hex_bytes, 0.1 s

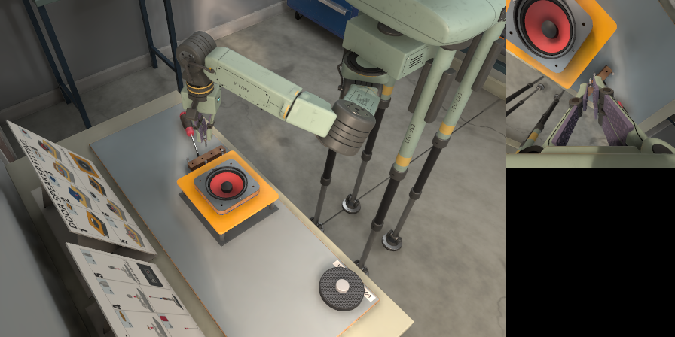R -121 762 787, 0 100 1, -97 0 23, 8. Base. Camera 921, 0 75 66, 100 0 0

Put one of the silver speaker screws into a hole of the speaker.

90380380D8017FC6FFF02800800800
